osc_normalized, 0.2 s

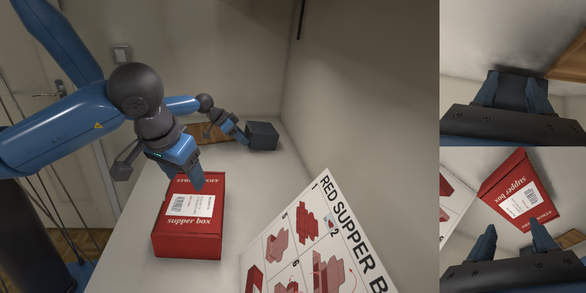R 566 115 207, 4 37 -93, -99 11 0, 60. L 521 607 43, 60 37 -71, -53 85 0, 50. Base. Camera 802 -215 518, -37 78 -51, 91 42 -1

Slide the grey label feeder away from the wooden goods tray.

[0.000, 0.000, 0.000, 0.000, 0.000, 0.000, -0.28, 0.058, 0.061, -0.002, 0.002, -0.003, 0.019, -0.07, -0.002, -0.002, 0.000]
